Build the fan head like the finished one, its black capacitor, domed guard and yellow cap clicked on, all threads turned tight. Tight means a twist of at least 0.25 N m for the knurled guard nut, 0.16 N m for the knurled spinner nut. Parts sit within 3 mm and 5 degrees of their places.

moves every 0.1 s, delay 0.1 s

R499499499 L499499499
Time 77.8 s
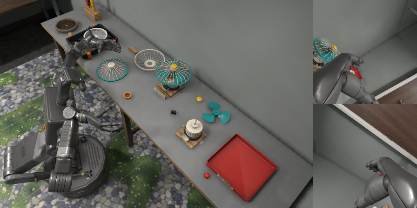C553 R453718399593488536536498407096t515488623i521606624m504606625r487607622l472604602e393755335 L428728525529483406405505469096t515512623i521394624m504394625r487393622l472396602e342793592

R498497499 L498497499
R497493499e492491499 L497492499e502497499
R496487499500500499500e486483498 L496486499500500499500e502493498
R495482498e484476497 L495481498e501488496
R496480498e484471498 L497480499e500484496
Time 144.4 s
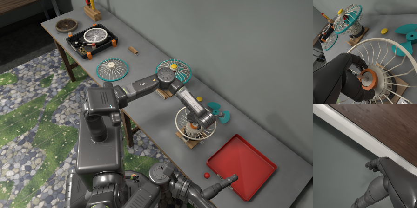C553 R552654290598488516516498401096t515488623i521606624m504606625r487607622l472604602e453666250 L557792434501600499547499412054t515488624i524420625m506419626r490460566l479461559e511725459

L500499501500503500500t500501500i500505500m500501500
L500500501500520500500t501496500i500502500m500502499
L500499500500538500500t501490499i500503499m500504498r500500497l500500498
L500499500500550500500t501484498i499505499m500507498l501500497e486485522
L500500501500554500500i499506499
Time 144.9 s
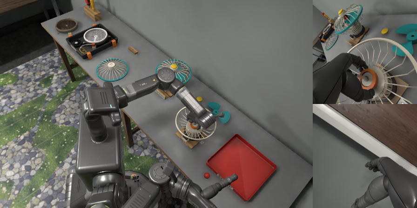C553 R552654290598488516516498401096t515488623i521606624m504606625r487607622l472604602e453666249 L557792434500600499513499401051t515487624i524421625m506421625r490460564l478461558e508722464

L500500501500555500500t501485498i499508499m500508498r500500497l501499497
L499499501500555500500e473488532
L499499501500554500500r500500497l500500498
L500500501499555500500t500485498r500500497l500500498e465492533
L500500501499554500500
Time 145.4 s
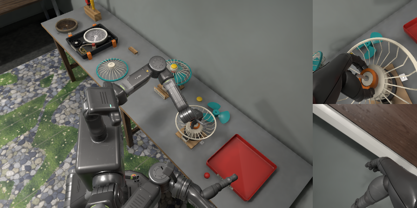C553 R552654290598488516516498401096t515488623i521606624m504606625r487607622l472604602e453666249 L557792434499600499416499445050t516486624i523421625m506421625r491460560l479460554e493716481

L499499501500554500500t499485498r500499497l500499498
L499500501500550500500e472495519
L499500501499542500500
L499500501499535500500i500509499m500508499r499499499l500499499
L499500501500532500500
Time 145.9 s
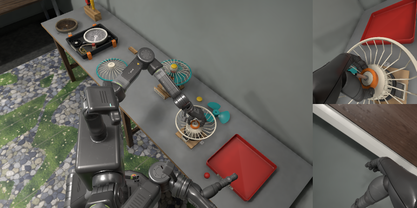C553 R552654290598488516516498401096t515488623i521606624m504606625r487607622l472604602e453665249 L557792434499600500402499521050t516486624i524421625m506421625r491459557l479459552e480713490

L500500501500530500500
L500500502500528501500m500509498r500499499l500499499e500505500
L500500502500527501500e499518502
L500500501499528501500e500528502
L500500502499533501500e504534499
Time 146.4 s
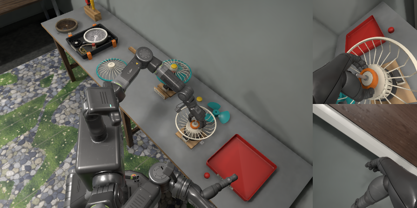C553 R552654290598488516516498401096t515488623i521606624m504606625r487607622l472604602e453666249 L557792434500600502432499573050t515486624i524421625m507421625r490458556l478458551e480719491

L500500501499537501500e509536494
L500499501499536501500t499492499i499505499m500505499
L500499501499526501500t500499500i500501500m500501500
L500499501500516501500t500501500i500499500m500499500
Lt499502500i500499500m500499500
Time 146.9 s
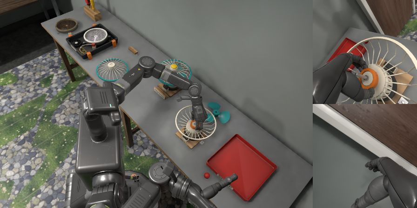C553 R552654290598488516516498401096t515488623i521606624m504606625r487607622l472604602e453666249 L557792434501600501476499597051t516486624i524420625m507420625r490458556l478458551e485729487

L499500500499502501500t499502500i500498500m500498500
Lt499503500i500498500m500498500
Lt500505500i500495500m500495500r500502502l500501501
L499499500i499496500r500502506l501502505
Li499498500m500497500r500500505l501503505
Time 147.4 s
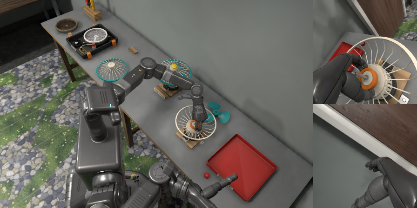C553 R552654291598488516516498401096t515488623i521606624m504606625r487607622l472604602e453666249 L557792434500600500480500598062t515491624i524414625m507415625r490459558l478459552e486730487

L500499500501497500500t500501500r500500504l500501504
L500499500501490500500r500500502l500500503
L500499500500481500500r500500502l500500503
L500499501500471500500r500500502l500500502e484489511
L500499501500464500500r500500502
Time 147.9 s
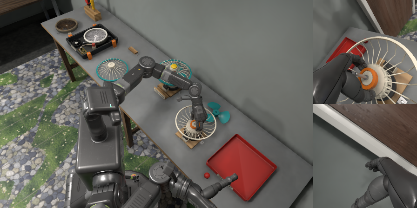C553 R552654290598488516516498401096t515488623i521606624m504606625r487607622l472604602e453666249 L557792434500600501460499592063t515492624i524414625m507414625r490459563l478460558e481727490

L499499500500463500500r500500502l501500501e486483509
L499499499499465500500r500500502
L500499498499468500500
L500499499500467500500r500501501l500501501e496502502
L500500500500465500500
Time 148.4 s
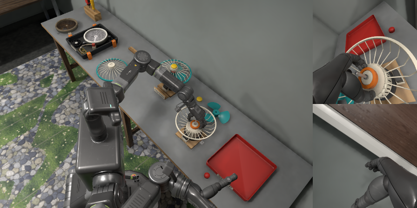C553 R552654290598488516516498401096t515488623i521606624m504606625r487607622l472604602e453666250 L557792434499600501413499550063t515492624i524414625m507414625r490459566l479460559e477722492

L501500501500464500500
L502499500500461500500
L501499499500454500500
L501499500500447500500e531506480
L501499500501445500500
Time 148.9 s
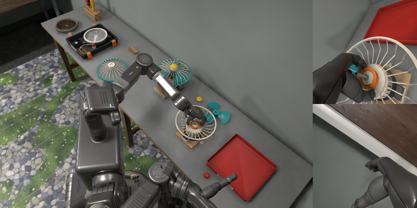C553 R552654290598488516516498401096t515488623i521606624m504606625r487607622l472604602e453666250 L557792434499600499403498477063t515492624i524414625m507414625r490460566l479461560e485727487

L501499500501445500500
L500500500501445500500e536508467
L500500500501445501500
L500500500500445501500e532496464
L499501500500445501500t500496500i500504500m500504500e529481465
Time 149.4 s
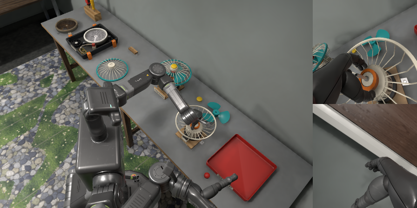C553 R552654290598488516516498401096t515488623i521606624m504606625r487607622l472604602e453666250 L557793434500600499478499403063t515492624i524414625m507414625r490460566l479461560e503730470

L500498501500445501500t500495500i500506500m500505500e525479466
L500498500500449500500t500495500m500505500
L500498500500464500500t500495500i500505500m500505500e510502483
L499500501500481501500i500505500m500505500
L499499501500499500500t500501500i500501500m500505500
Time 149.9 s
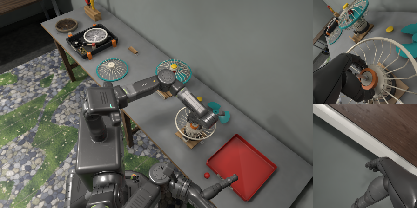C553 R552654290598488516516498401096t515488623i521606624m504606625r487607622l472604602e453666249 L557792434500600499550499413052t515487624i524421625m507420626r490460566l479461560e511726459

L499500501500516500500t500497500i500501500m500502499l500500499
L499499501500535500500t501490499i500503500m500503499r500499498l500499498
L500499501500549500500t500483498i499506499m500505498r500500497l501500497e488486520
L499500501500554500500t500485498l501499497
L499499501500555500500t500484498i499508499m500508498r500500497
